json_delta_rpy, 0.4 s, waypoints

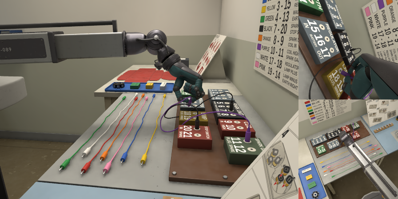R 827 92 77, 7 -42 -90, 96 26 -5, 0, tips 18 37 104, 19 57 103, 7 33 70, -8 29 65, -17 31 57. Base. Camera 840 -609 314, -20 93 -30, 98 20 -2

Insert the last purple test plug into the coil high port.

{"arm": {"position": {"x": 93.0, "y": -71.6, "z": 15.8}, "rotation": {"roll": -26.3, "pitch": -5.8, "yaw": 1.2}, "thumb": {"thumb_x": 0.8, "thumb_y": 7.8, "thumb_z": -4.9}, "index": {"index_x": 1.9, "index_y": -8.7, "index_z": -5.6}, "middle": {"middle_x": -0.1, "middle_y": 0.0, "middle_z": 0.4}, "ring": {"ring_x": -0.5, "ring_y": 0.2, "ring_z": -1.8}, "little": {"little_x": 0.9, "little_y": 0.1, "little_z": 0.8}}, "base": {"forward": -0.1, "left": -0.2, "turn_left": 0.0}}
